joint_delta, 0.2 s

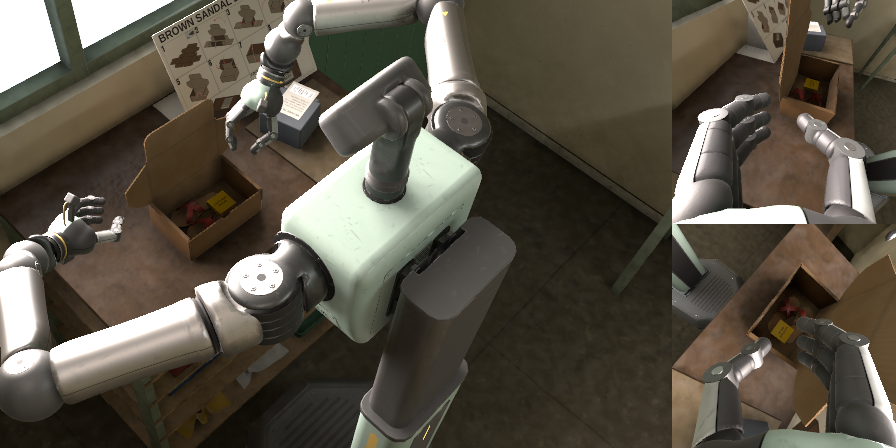R joints 97 51 -104 106 -53 26 108, 503 -117 1047, -10 58 -81, 74 59 33, 30, tips 0 -24 145, 23 23 147, 0 23 147, -23 23 147. L joints 82 71 -105 100 -19 35 148, 557 215 1033, 24 -85 -46, -96 -27 0, 30, tips 0 25 145, 23 -23 146, 0 -23 146, -23 -23 147. Torso joints 812. Base. Camera -338 644 2348, 35 -47 -81, -73 -68 8

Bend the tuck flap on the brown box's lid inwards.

R455542525456536581535501t500500500i500500500m500501500r500500500 L500500500500500500500499t500500500i500500500m500500500r500499500 B500500500
